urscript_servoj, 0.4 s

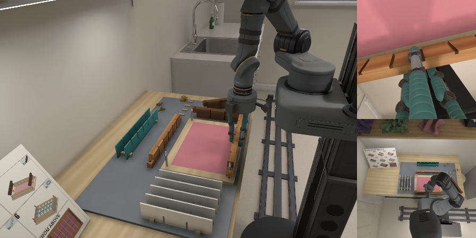R joints 66 -122 38 137 -2 7 24, 271 72 84, 0 -1 -100, 50 -87 0, 33. Torso joints 874. Base. Camera 206 933 671, 29 -82 -50, -95 -31 -3
servoj([1.1459, -2.1219, 0.6559, 2.3884, -0.0321, 0.1186, 0.4237])
rq_move(189)
set_torso([0.874])
set_base([0.000, 0.000, 0.0000])

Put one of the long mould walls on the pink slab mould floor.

servoj([1.1995, -2.1634, 0.7237, 2.3574, -0.0457, 0.0695, 0.4495])
rq_move(158)
